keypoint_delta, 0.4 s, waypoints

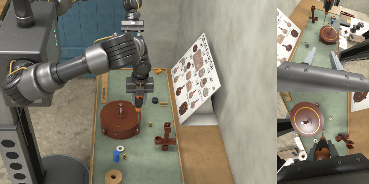R 39 1052 1056, 0 100 -1, 100 0 5, 33. L 8 1005 1394, 3 71 -71, -100 0 -5, 46. Base. Camera 1294, 2 69 73, 100 -4 0

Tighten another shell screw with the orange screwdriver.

R501504500531499502467499498 L500500500 B500500500
